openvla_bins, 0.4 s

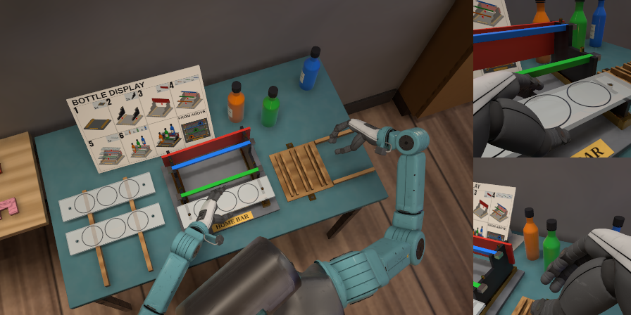R 291 -36 1340, -61 50 62, -35 -87 35, 21, tips 15 29 125, 21 64 125, 5 64 125. L -26 177 1464, 63 15 76, 17 93 -32, 70, tips 20 -43 124, 24 -129 111, 4 -126 120. Base. Camera 1493, 1 -38 -93

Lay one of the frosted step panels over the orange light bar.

128 128 128 128 128 128 53 128 128 128 128 128 128 128 128 128 128 128 128 128 128 128 225 127 148 133 128 128 128 127 110 120 128 128 128
